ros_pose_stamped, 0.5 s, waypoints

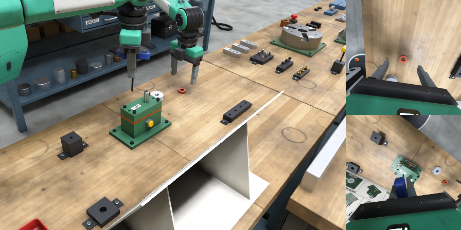R 582 123 206, 0 0 -100, -48 88 0, 17. L 604 419 67, 0 0 -100, 97 -23 0, 80. Camera 984 -468 580, -34 74 -58, 88 46 7
right_pose: {position: {x: 0.5823, y: 0.1235, z: 0.2060}, orientation: {x: 0.248, y: -0.969, z: 0.002, w: 0.003}}
right_gripper: {position: 0.0174}
left_pose: {position: {x: 0.6041, y: 0.4189, z: 0.0668}, orientation: {x: 0.786, y: 0.619, z: 0.001, w: 0.002}}
left_gripper: {position: 0.0800}

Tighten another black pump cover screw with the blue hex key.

right_pose: {position: {x: 0.5981, y: 0.1447, z: 0.2039}, orientation: {x: 0.701, y: -0.713, z: 0.002, w: 0.000}}
right_gripper: {position: 0.0000}
left_pose: {position: {x: 0.6039, y: 0.4187, z: 0.0669}, orientation: {x: 0.786, y: 0.619, z: 0.001, w: 0.002}}
